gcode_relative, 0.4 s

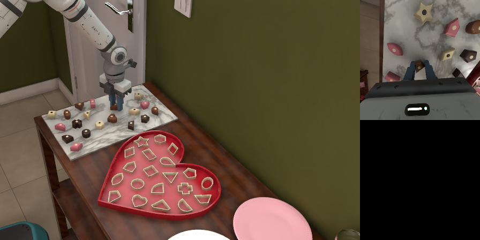R 593 144 806, 1 0 -100, 51 -86 0, 24. Base. Camera 270 -938 1657, 38 68 -63, 90 -43 8

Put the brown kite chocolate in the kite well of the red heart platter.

G91 G1 X-10.9 Y-33.1 Z28.3 A0.0 B0.4 C3.3 S22.4
